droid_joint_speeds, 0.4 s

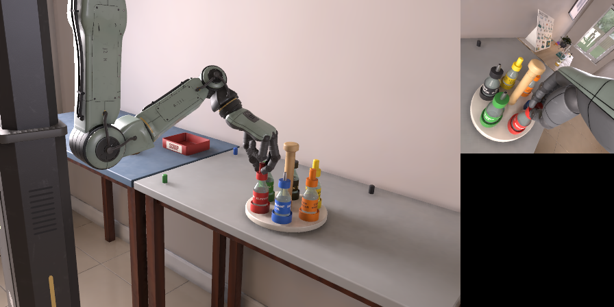R joints -6 -12 127 -38 -94 60, 448 -85 149, 9 -6 -99, 45 -89 10, 1, tips 20 45 147, 30 63 149, 6 69 149, -13 51 67. Torso joints 744. Base. Camera -277 -937 561, 56 77 -32, 82 -58 4

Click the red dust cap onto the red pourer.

[0.00, 0.03, 0.13, -0.01, -0.12, -0.10, 1.00, 0.000, 0.000, 0.000, 0.000, 0.000, 0.000, 0.000, 0.000, 0.000, 0.000, 0.000, 0.000, 0.002, 0.000, 0.000, 0.000]
